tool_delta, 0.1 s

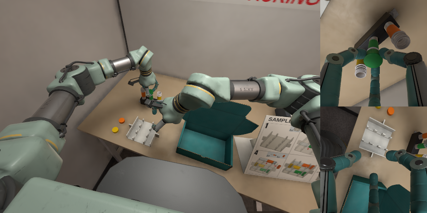R -6 425 286, -45 87 22, 45 1 89, 51, tips 0 -34 147, 29 17 146, -29 17 146. L -64 526 556, 4 99 13, -82 -4 58, 28, tips 0 19 146, 16 -14 145, -23 -9 146. Base. Camera 665, 0 77 64, 100 0 0

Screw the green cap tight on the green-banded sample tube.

R500499500500500500501t500500500i500500500m500500500 L506497502502502572485t500481489i478519484m534508481 B500500500
